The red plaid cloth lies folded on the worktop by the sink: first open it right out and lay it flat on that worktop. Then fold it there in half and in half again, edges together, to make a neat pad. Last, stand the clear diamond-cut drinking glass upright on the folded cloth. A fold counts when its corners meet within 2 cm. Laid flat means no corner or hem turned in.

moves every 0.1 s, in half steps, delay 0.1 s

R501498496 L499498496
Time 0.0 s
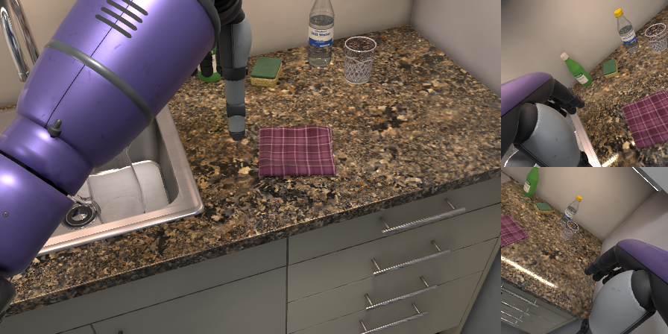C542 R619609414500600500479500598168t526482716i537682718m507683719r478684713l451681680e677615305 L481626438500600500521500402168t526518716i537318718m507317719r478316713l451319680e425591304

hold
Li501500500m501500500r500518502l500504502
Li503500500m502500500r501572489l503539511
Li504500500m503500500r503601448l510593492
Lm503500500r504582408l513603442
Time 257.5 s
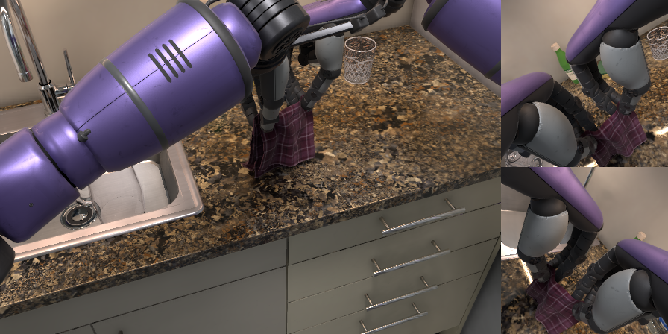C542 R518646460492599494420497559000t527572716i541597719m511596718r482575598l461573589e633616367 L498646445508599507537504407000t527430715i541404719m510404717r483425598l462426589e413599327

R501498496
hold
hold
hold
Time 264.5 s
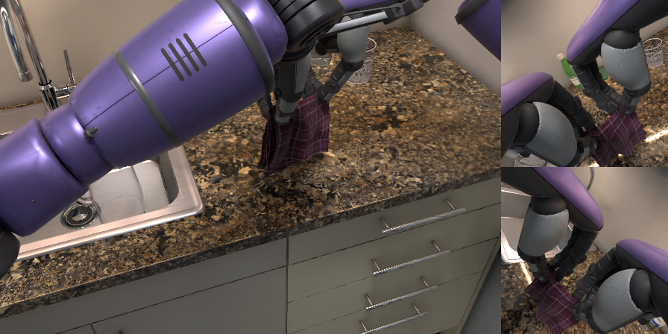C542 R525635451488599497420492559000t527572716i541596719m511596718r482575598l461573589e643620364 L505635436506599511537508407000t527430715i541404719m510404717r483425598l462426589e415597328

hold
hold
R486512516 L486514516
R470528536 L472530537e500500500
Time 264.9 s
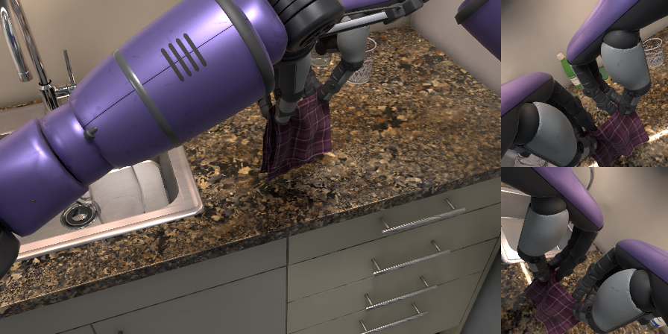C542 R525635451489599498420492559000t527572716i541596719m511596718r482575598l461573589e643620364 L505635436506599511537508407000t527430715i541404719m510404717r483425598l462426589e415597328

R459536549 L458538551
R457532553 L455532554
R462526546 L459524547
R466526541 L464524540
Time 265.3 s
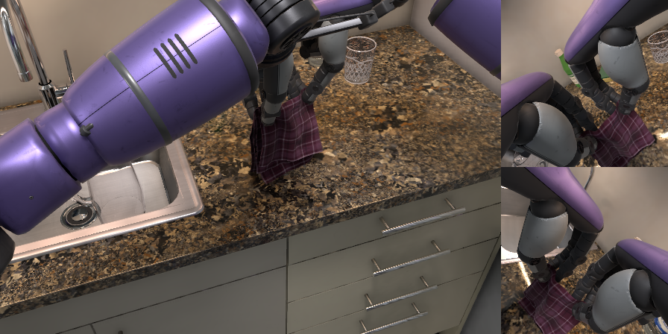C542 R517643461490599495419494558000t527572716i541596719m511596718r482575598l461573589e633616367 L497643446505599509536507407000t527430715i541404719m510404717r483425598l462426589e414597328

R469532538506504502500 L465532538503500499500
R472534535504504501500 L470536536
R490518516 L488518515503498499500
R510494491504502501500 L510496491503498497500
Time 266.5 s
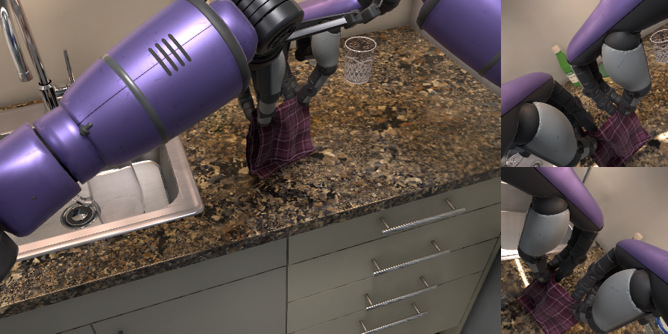C542 R517646464490599495420495560000t527572716i541596719m511596718r482575598l461573589e631615367 L497646449508599508537504407000t527430715i541404719m510404717r483425598l462426589e415598328

hold
hold
hold
hold
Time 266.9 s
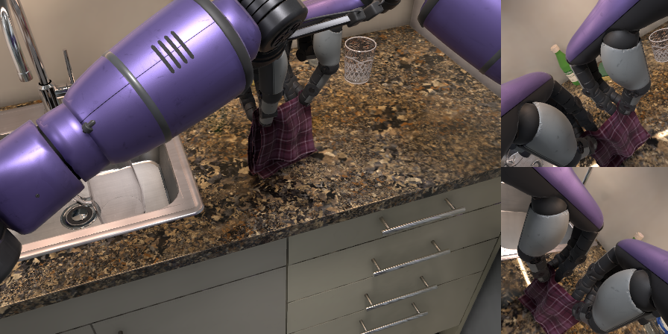C542 R517646464491599494419496559000t527572716i541596719m511596718r482575598l461573589e631615368 L497646449508599507537503407000t527430715i541404719m510404717r483425598l462426589e415598328

R501498496
hold
hold
hold
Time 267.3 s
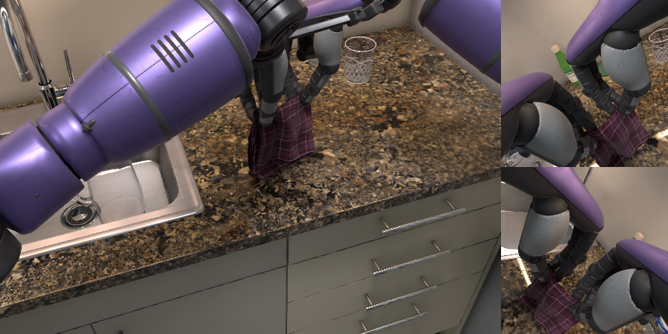C542 R518646464491599494419496559000t527572716i541596719m511596718r482575598l461573589e631615368 L497646449508599507537503407000t527430715i541404719m510404717r483425598l462426589e415598328

hold
R501504498498502499500 L499506497500502500500
R501512498498504499500 L498514499500504500500
R501518498500508500500 L497520503501508498500
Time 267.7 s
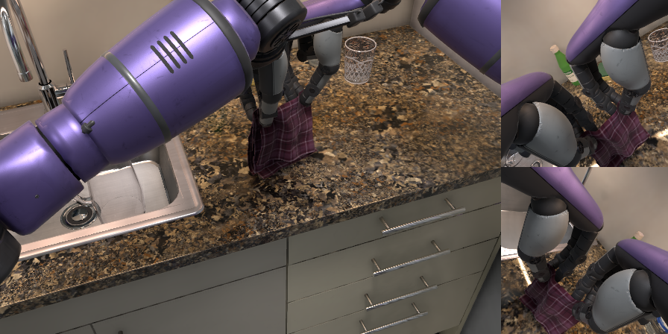C542 R518646464491599493420497560000t527572716i541596719m511596718r482575598l461573589e631615368 L497646449508599507536503407000t527430715i541404719m510404717r483425598l462426589e415598328

R500520500501510498500 L495518509499510497500
R499518504499510497500 L491518512499510497500
R495520507498510499500 L490518516499510497500
R494522511498510499500 L488522517501510498500
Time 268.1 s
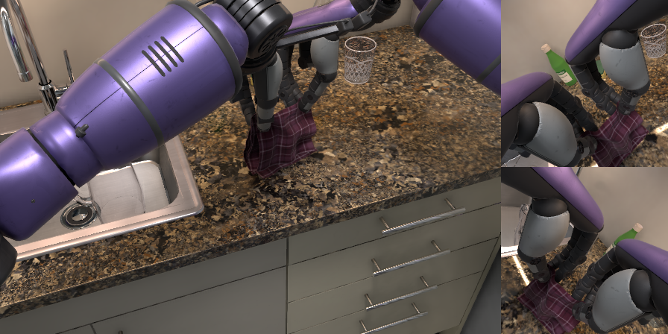C542 R517651465492599493425498566000t527572716i541596719m511596718r482575598l461573589e630617367 L496651451509599504529501404000t527430715i541404719m510404717r483425598l462426589e414599327

R494522511499508497500 L487520519501508498500
R493520512501508498500 L489520519501506498500
R492518510500508500500 L489518517501506498500
R498512506 L493510508e511498506
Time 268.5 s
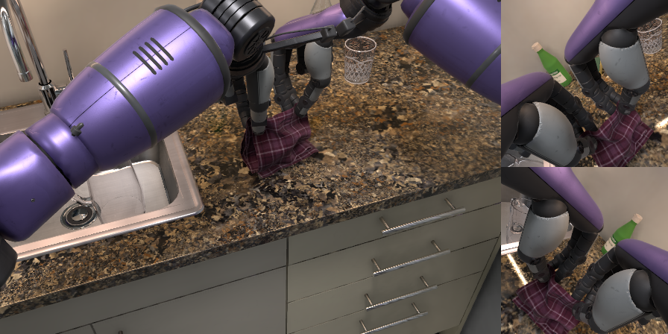C542 R516656468492599491429501570000t527572716i541596719m511596718r482575598l461573589e627616366 L494656456510599501523499403000t527430715i541404719m510404717r483425598l462426589e414600327

L497500501
L499494497504500499500
hold
hold
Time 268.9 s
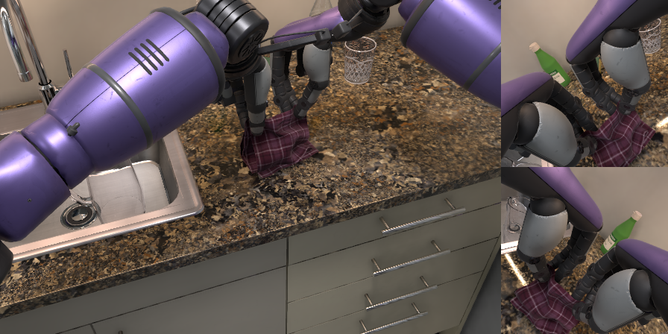C542 R516657469492599491430500571000t527572716i541596719m511596718r482575598l461573589e626616366 L493657457511599502521500402000t527430715i541404719m510404717r483425598l462426589e413599326

hold
hold
L501496496
hold
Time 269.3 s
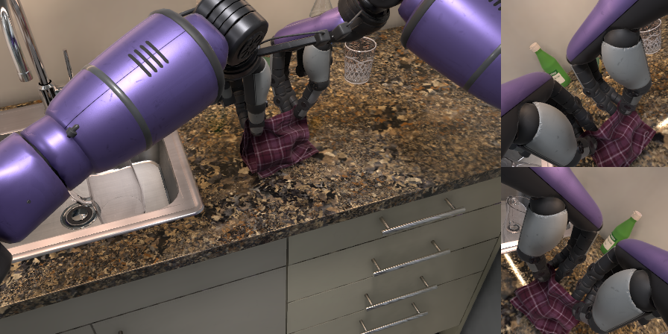C542 R515657469492599492430500571000t527572716i541596719m511596718r482575598l461573589e627617366 L493657457511599503522500402000t527430715i541404719m510404717r483425598l462426589e413600326

hold
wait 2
R496496505 L497496503
R491494512 L491496512
R490494516 L490496516
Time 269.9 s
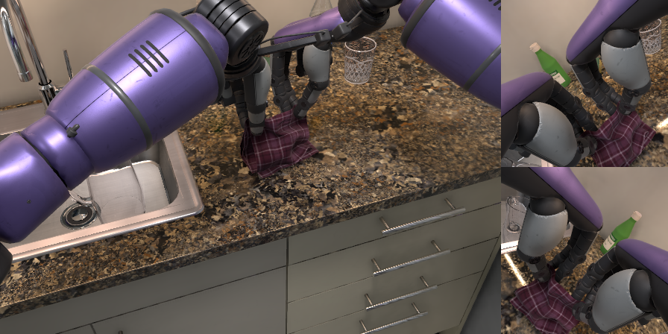C542 R515657469492599492430500571000t527572716i541596719m511596718r482575598l461573589e626616366 L493657457511599503522500402000t527430715i541404719m510404717r483425598l462426589e413600326

R493494514 L491496514
R497494508 L495494507
hold
hold
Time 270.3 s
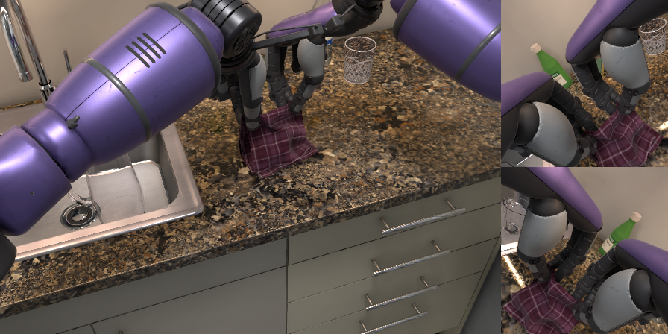C542 R513657473492599491430501571000t527572716i541596719m511596718r482575598l461573589e623613368 L491657461511599502521500402000t527430715i541404719m510404717r483425598l462426589e414598327

hold
hold
hold
R496506505 L496506505498500499500
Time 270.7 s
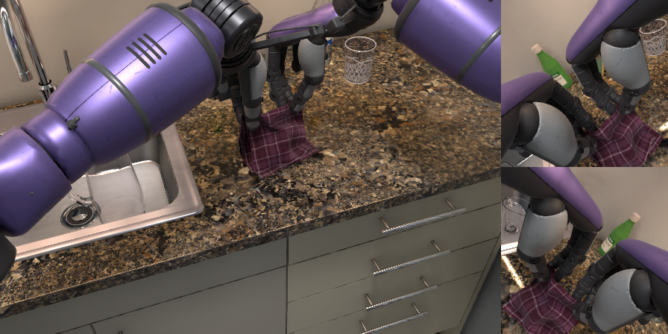C542 R513657473492599492430500571000t527572716i541596719m511596718r482575598l461573589e623614368 L491657461511599503522500402000t527430715i541404719m510404717r483425598l462426589e414599327

R491514514499500497500 L491514514496500499500
R489520519497500497500 L489520519
R489518519496500499500 L489520519497500497500
R490514516498500499500 L488518517
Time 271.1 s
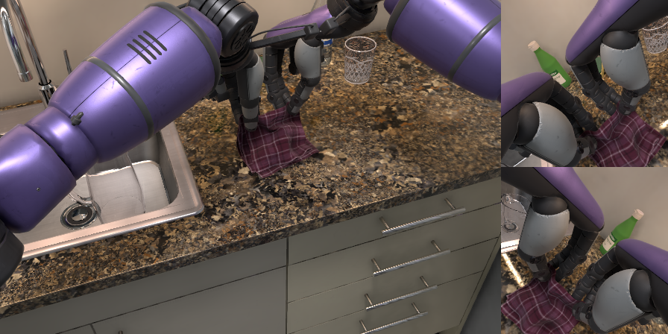C542 R512660476493599489430503571000t527572716i541596719m511596718r482575598l461573589e619610369 L490660464512599500521498402000t527430715i541404719m510404717r483425598l462426589e416598328

R491512514501502498500 L490514516499498497500
R491514514501502498500 L490518516
R490518516501502498500 L488520517498500499500
R488516515498500499500e440428512 L488522517497500497500
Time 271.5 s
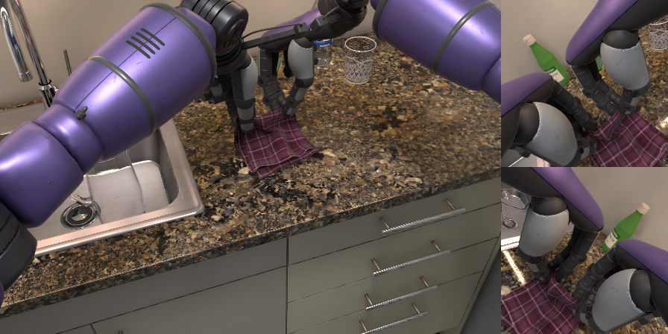C542 R510664479495599486430507571000t527572716i541596719m511596718r482575598l461573589e612604370 L488664468514599497522494403000t527430715i541404719m510404717r483425598l462426589e419598330

R491514512499502497500e441420515 L490516516
R498502506e454440511 L494510506501498498500
L501500498502498501500
R504492495
